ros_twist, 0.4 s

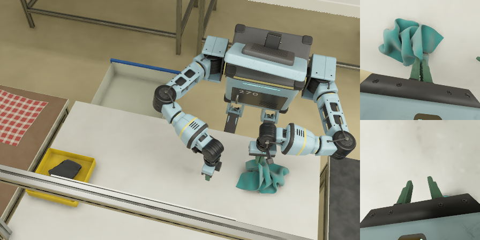R 520 -148 902, -3 0 -100, -99 14 3, 39. L 431 53 958, 1 -1 -100, 17 -98 1, 4. Base. Camera 1412 -77 2446, -59 -14 -79, -25 97 1

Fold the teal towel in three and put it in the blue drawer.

right_twist: {linear: {x: -0.014, y: 0.134, z: -0.039}, angular: {x: 0.00, y: 0.04, z: -0.12}}
right_gripper: {position: 0.039}
left_twist: {linear: {x: -0.012, y: 0.078, z: 0.043}, angular: {x: 0.01, y: 0.00, z: -0.69}}
left_gripper: {position: 0.000}
cmd_vel: {linear: {x: 0.000, y: 0.000}, angular: {z: 0.000}}
